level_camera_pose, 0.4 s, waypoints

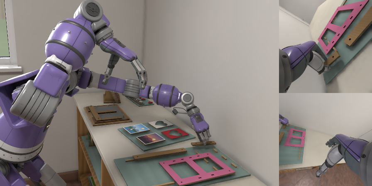R -39 214 819, 0 100 0, 99 0 -15, 96, tips 15 -12 123, 21 106 124, 4 106 125, -13 107 122. L 336 610 1239, 34 94 6, -23 2 97, 11, tips 15 -27 125, 15 -63 126, 7 -44 73, -10 -40 65. Base. Camera 661, 1 29 96, 100 -4 0
R490554455500600500599500485096t500500500i500500500m500500500r500500500 L584652560534594506477502597011t500500500i500500500m500500500r500500500 B500500500

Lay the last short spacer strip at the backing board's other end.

L581647559534594505477503597008t500498500i500503499
